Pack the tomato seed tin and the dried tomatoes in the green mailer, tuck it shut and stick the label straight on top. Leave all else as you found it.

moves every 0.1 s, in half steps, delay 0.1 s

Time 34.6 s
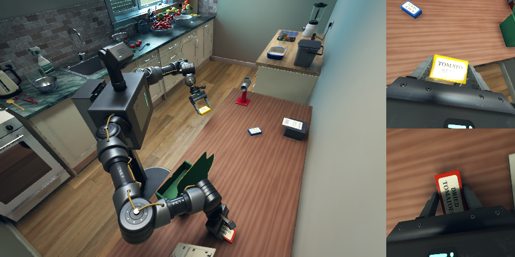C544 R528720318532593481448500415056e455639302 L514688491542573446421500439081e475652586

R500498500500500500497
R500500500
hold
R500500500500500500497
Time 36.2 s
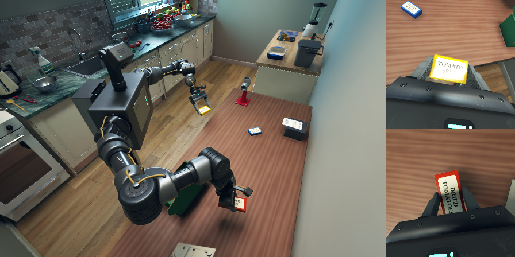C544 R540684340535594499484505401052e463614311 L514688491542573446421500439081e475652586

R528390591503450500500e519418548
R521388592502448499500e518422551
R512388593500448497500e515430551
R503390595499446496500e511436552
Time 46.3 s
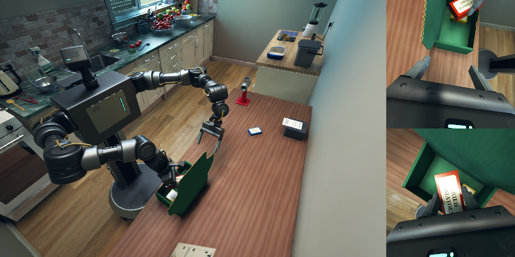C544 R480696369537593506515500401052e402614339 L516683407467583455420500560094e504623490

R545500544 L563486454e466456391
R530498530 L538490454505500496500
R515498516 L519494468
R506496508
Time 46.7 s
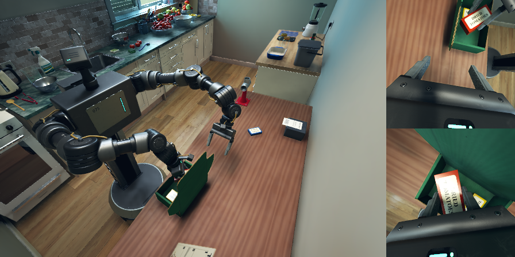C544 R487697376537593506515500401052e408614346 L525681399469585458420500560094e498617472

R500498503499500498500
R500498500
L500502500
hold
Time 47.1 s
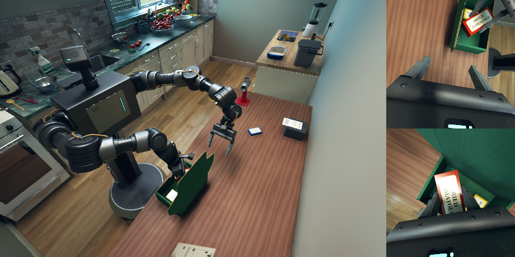C544 R487697376537593506515500401052e408615346 L525681399469585458420500560094e498617471

hold
R498498501
hold
L499500498
hold
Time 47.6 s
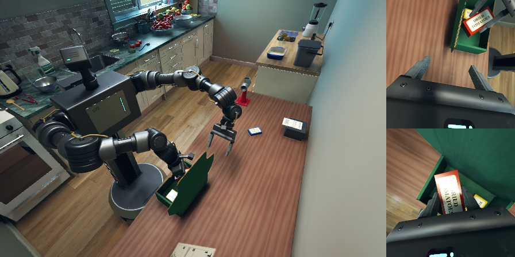C544 R487696376537593506515500401052e408615346 L525681398469585458420500560094e498617471

hold
hold
R500504500
R500514500
R499534498
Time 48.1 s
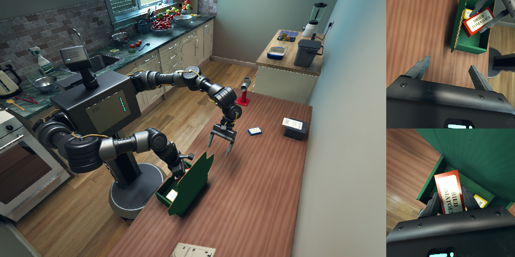C544 R487697376537593506515500401052e408615346 L525681398469585458420500560094e498617471

R497552500
R497572500
R500578500e510548500
R500572500e510542503
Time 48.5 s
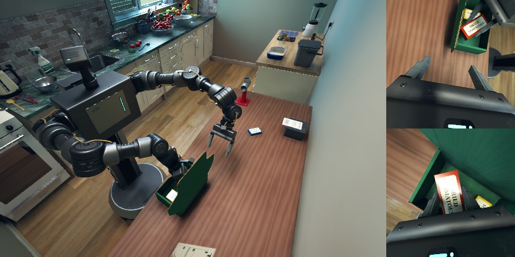C544 R487709376537593506515500401052e410624346 L525681398469585458420500560094e498617471

R500554500
R497534500
R498516501
R497506500
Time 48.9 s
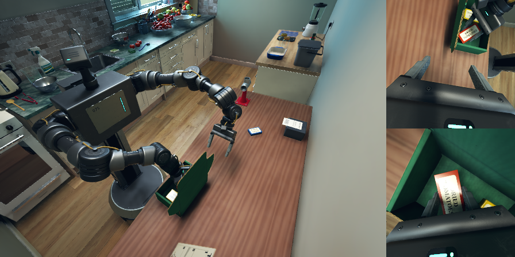C544 R487719376537593506515500401052e411629346 L525681398469585458420500560094e498617471

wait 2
R500498500
hold
R500500500500500500514
hold
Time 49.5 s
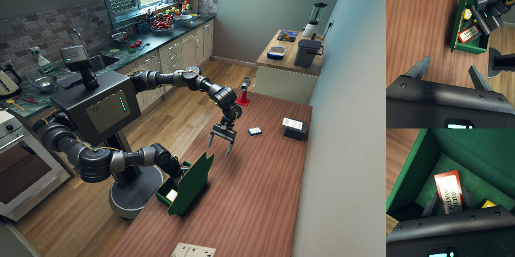C544 R487719376537593506515500401052e411629346 L525681398469585458420500560094e498617471

hold
hold
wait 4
R500490500 L498500501500500500460
R500478500 L498500501500500500460
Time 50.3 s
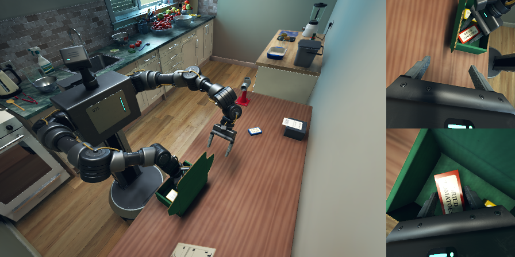C544 R487719376537593506515500401066e411629346 L525681398469585458420500560094e498617471

R500454500 L500498500500500500460
R496430498 L500498500500500500460
R490406490500498500500 L500498500500500497460
R481400477502494499465 L498500501500500497474
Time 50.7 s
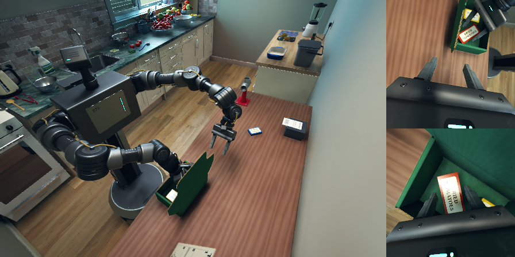C544 R487709375537593506515500401066e409620345 L525681398469585458420500560049e498617471

R464414455502486499500 L498498501500500500500
R448434429502478496500
R431456407504470495500
R421468394505464494500e391482414
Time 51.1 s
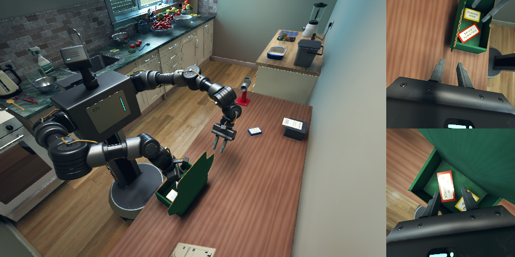C544 R479693365538592511526500403035e394612332 L525681399469586458420501560030e498617471

R417476392505462494500e391488424
R416476393504462495500 L500500500
R417478395504462495500
R425478396504462495500
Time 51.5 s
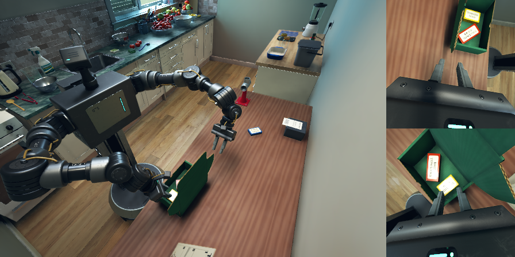C544 R463688343538590523550501413031e373610319 L525681398469586458420500560030e498617471

R448476397504462492500
R478476404504462492500
R522478422504464495500
R556482438502468496500
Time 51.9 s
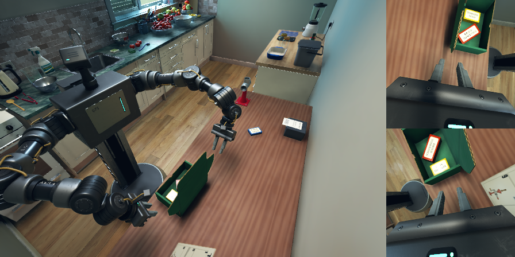C544 R454683323535587535570501429031e370609317 L525681398470586458420501560030e498617471

R564488465500476497500
R549492486500484497500
R525496497
hold
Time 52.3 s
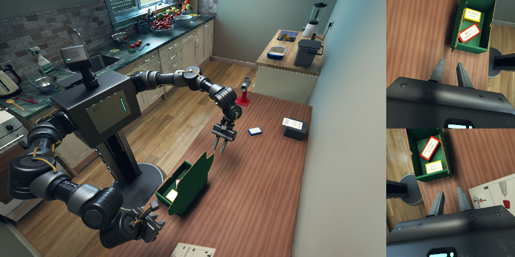C544 R465681317531586542581500441031e385611325 L526681398469586458420500560030e498617471

hold
hold
hold
hold
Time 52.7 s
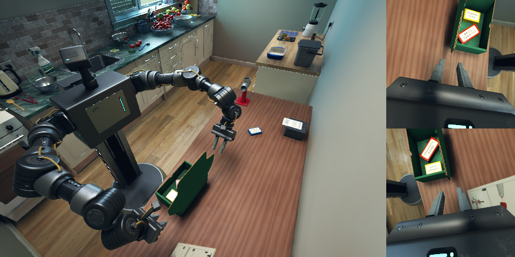C544 R465681317531585542580500441031e385611325 L525681398469586458420501560030e498617471

hold
L498498501
hold
L501500502
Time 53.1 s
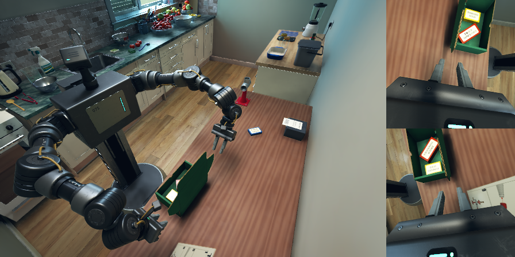C544 R465681317531586541580500441031e385611325 L525681398469586458420501560030e498617471

hold
hold
hold
R503504508500500500496 L494502495500500500496
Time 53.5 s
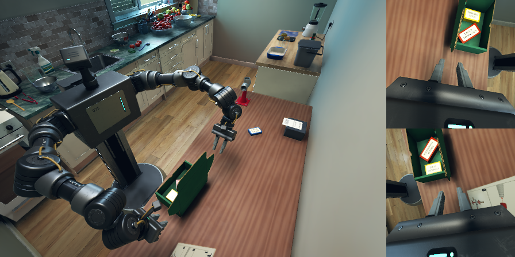C544 R465681317531586541580500441031e385611325 L525681398469586458420500560030e498617471

R512508516 L488508484
R523516531 L477516469
R533520541500500500496 L470520460
R529518539 L473518463499500498496
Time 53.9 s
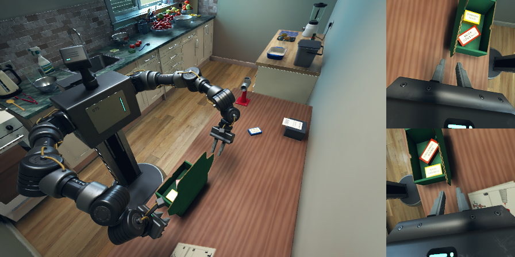C544 R469683322531586542580500441023e388612326 L521683393469586459420500560026e498619469

R521512529499500498496 L479512471
R510506517 L489508486500498500496
L495502494
L500500500500500500500
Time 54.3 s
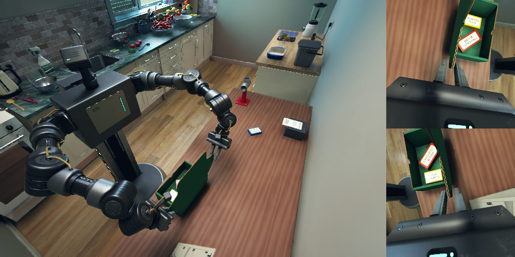C544 R472685326531586541581499441019e389613327 L519685389470586458419501559018e497620467

R499500498500500500496 L500498500500500500496
hold
R500498500500500500496 L500498500500500500496
hold
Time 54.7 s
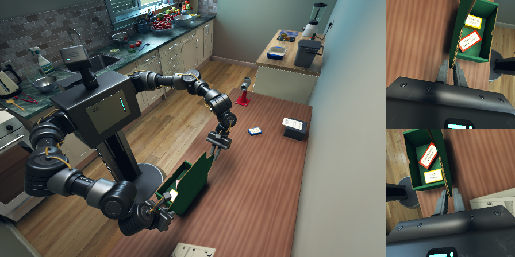C544 R472685326531586541580499441011e389613327 L519685389470586458420501559010e497620467

R500500500500500500497 L498500501500500500497
hold
R500500500500500500497 L500500500500500500497
hold
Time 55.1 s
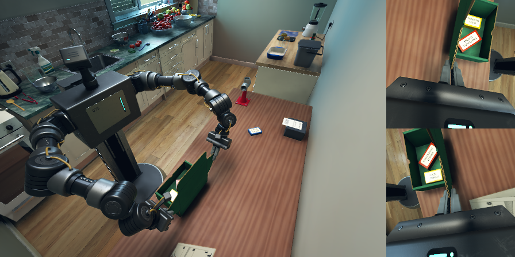C544 R472685326531586541580499441002e389614327 L519685389470586458420501559002e497620467

hold
hold
R498498501500506500500 L497500502500494500500
R498500504500512500505 L495500504500486500505
R496500508500526500500 L489502508500470500500
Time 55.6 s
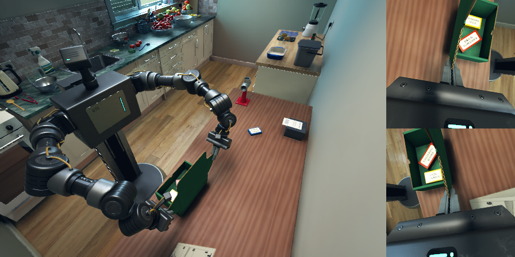C544 R471685326532586541579499439002e388613326 L518685389471586458418501557002e498621470

R494500512500538500500 L483502510500456500500
R494500515500546497500 L478502511497446500500
R496500518500548497500 L477502509497444500500
R499500518502550496500 L476502508497444500500
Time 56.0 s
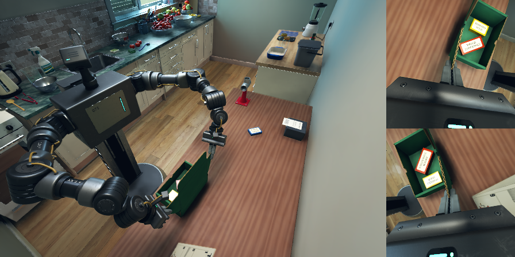C544 R470685328542586530561498420002e377614319 L515685391486586450405502530002e504626486

R499500518502550496500 L475502503497442500500
R500500520502552496500 L474502502496440501500
R501500522502550496500e489498496 L473502500496442501500
R502502523501550494500 L473502497494444499500
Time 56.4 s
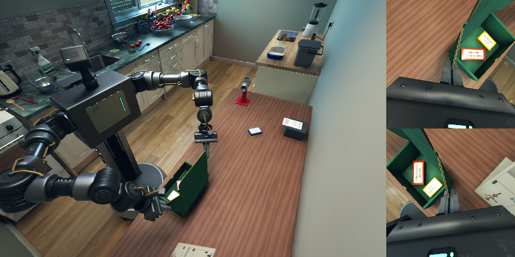C544 R470685331552585513529497404002e373615317 L510685392508584447401503489002e505629490

R504502522501550494500 L472504493496442498500
R505502521501550494500 L473504490494442499500e487484445
R507502520501550494500 L473504487494444499500e480464435
R508504521500550493500 L475506486493444498500e469446421
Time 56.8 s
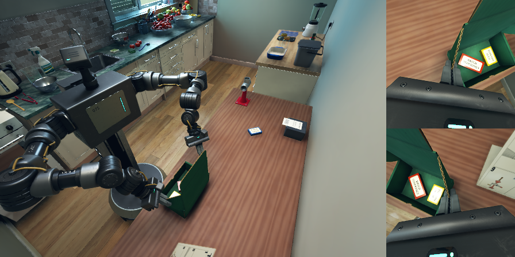C544 R471686336556583495495497400002e376615319 L505686391530582452413503451002e503626480

R511502522501550492500 L476504485492442496500e458436409
R511504522500550490500 L478506484492442496500e447438402
R512504519500548490500 L480506483492446496500e440440405
R508506517499538488500 L483508488491456494500e441454417
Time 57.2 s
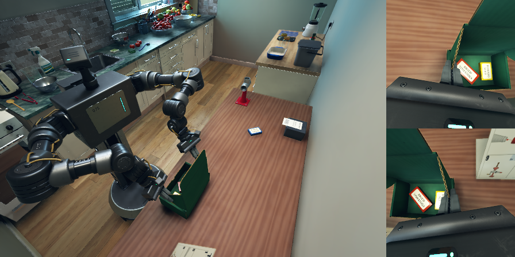C544 R472687340556579475461499408002e387613325 L501687388549579464439501421002e493613462

R505508514496528485500 L484510492490468490500e447466432
R496514511492516479500 L486516501487482482500e453476443
R489518508485506474500 L482520506485492474500e454484445
R483524508482502469500 L483526510483498468500e439488431
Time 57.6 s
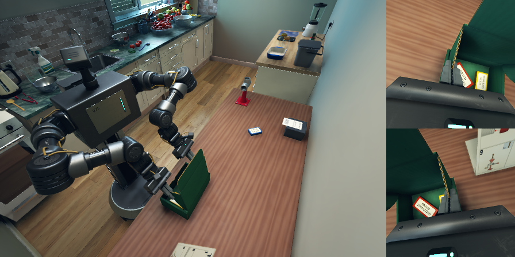C544 R473689343561570462446502416002e391616328 L498689387563570467456498410002e483608449

R483526508483500470500 L483528510483498468500e425496419
R486522508485500476500 L486526511487500475500e428506426
R492514506490500483500 L490516507491500482500e443510443
R496506505 L495508506496500491500
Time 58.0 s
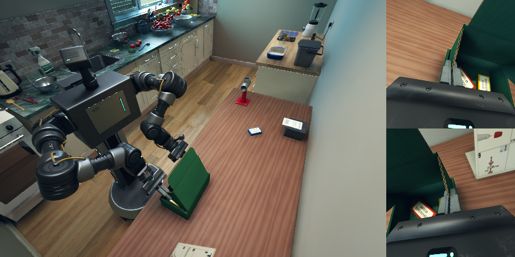C544 R470693344573552455446503416002e394623328 L495693388575552460455497411002e470609436

hold
R498500501501500502500
L500502503
R498500501
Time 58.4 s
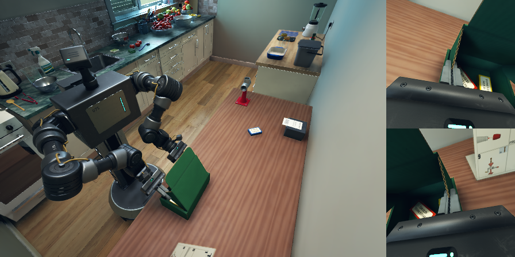C544 R470694344574549454446503416002e394624328 L495694389577550459455497411002e469609434

R498500501501500502514 L500502503500498500500
hold
hold
hold
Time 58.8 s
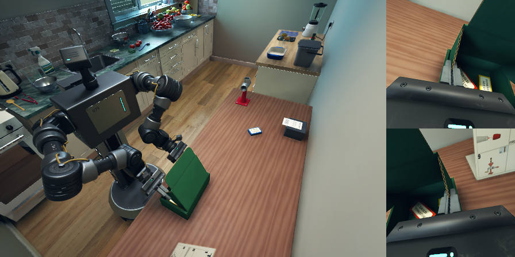C544 R470694344574549454446503416013e394624328 L495694389577550460455497411002e469609434

R501498502 L500500503
R501498502
R498494504502500503500
R490488507505500506500
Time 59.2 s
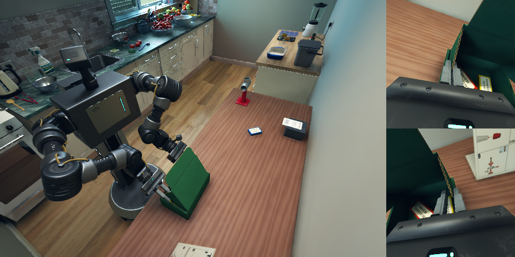C544 R470694344574550455446503416016e394623328 L495694389577549460455497411002e469609434

R480476513510500513500
R464460519515500524500e484434505
R453446510519498533500e460402500
R444440489521496542500e431402484
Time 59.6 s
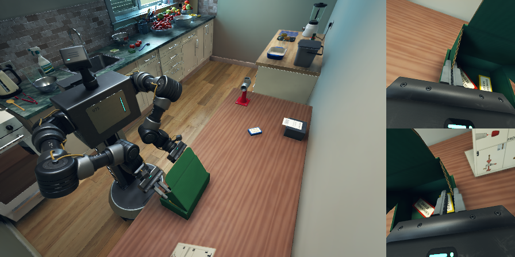C544 R465689347568561459446503416016e390612329 L495694389577549460455497411002e469609434

R451442461522488543500e405430463
R471446441521478542500e404468454
R511448437518462531500e427500459
R555450449514448515500e464514475
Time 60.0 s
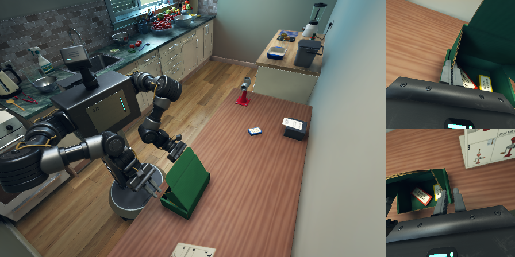C544 R457677339551583475455501411016e374603321 L495694389577549460455497411002e469609434

R587452466511440502500
R598452474509436496500
R594458500508434494532
R582466534508432494500
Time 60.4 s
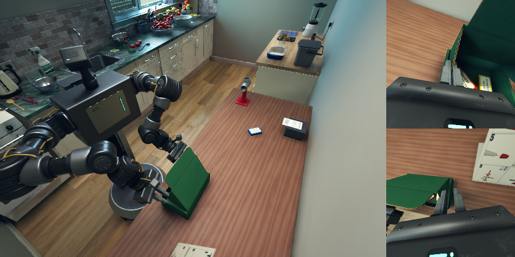C544 R474668332553585503494508400016e377606322 L495694389577549460455497411002e469609434

R568476574508434494500
R557480600510434493500
R550486615510436493500
R544488617508438494500
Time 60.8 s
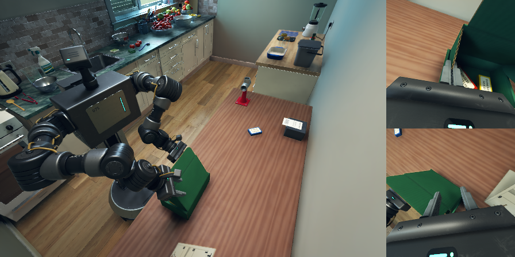C544 R487663346548582532539513409048e391606332 L495694389577549460455497411002e469609434

R531496609506450495500
R513504595505466496500
R494516569503482498500
R479524545
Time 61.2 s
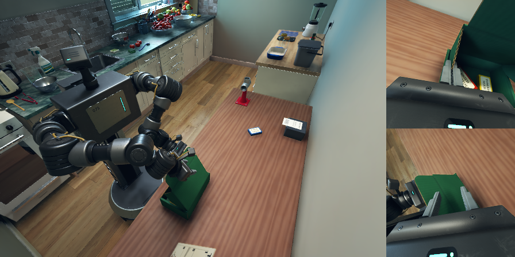C544 R492663367538579549565515426048e399607339 L495694389577550460455497411002e469609434

R473530527
R477538519
R485546516
R494548512
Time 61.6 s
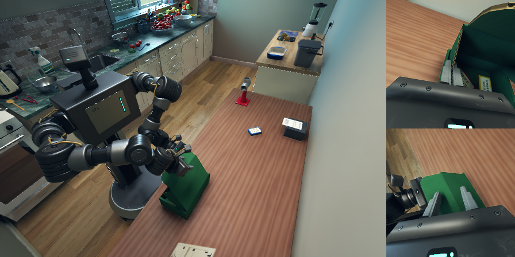C544 R488668371537578550567515427048e397611334 L494694388577549459455497411002e468610433

R498544504 L504498505
R503534500
R503524500
L502498503
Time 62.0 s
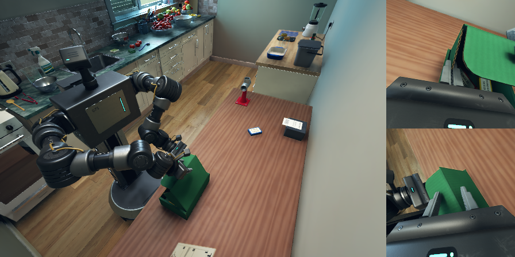C544 R488674372537578550567515427048e397614333 L494694388577549459454497411002e469610434

hold
hold
L502498503501498502514
R501508502
